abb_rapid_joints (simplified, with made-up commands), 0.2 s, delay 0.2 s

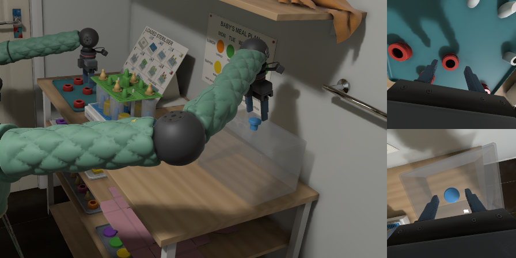R joints 107 30 -92 81 -86 87 -143, 930 -103 244, 25 6 -97, 24 -97 0, 64. L joints -47 76 60 116 86 -105 27, 491 698 55, 0 0 -100, 22 -98 0, 64. Torso joints 475. Camera 257 -1306 798, 32 85 -42, 94 -31 10
T_ROB_R: MoveAbsJ [107.1,30.4,-92.0,81.2,-85.9,86.6,-142.7], v10, fine, tool0;
T_ROB_R: g_MoveTo 63.5;
T_ROB_L: MoveAbsJ [-47.1,75.6,60.2,116.2,86.2,-105.1,26.6], v10, fine, tool0;
T_ROB_L: g_MoveTo 64.3;
Set_torso [474.6];

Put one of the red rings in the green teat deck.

T_ROB_L: MoveAbsJ [-47.2,75.3,60.0,116.2,85.7,-104.8,26.3], v10, fine, tool0;
